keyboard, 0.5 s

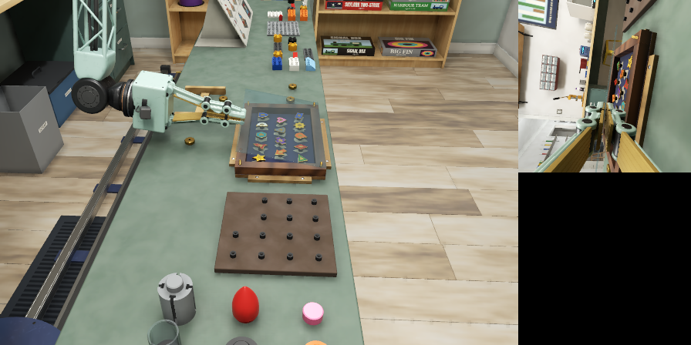R -55 516 926, 99 15 -6, -15 99 1, 2. Base. Camera 589, 0 60 80, 100 0 0

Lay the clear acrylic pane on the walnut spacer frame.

> a1 f4 s1 x2
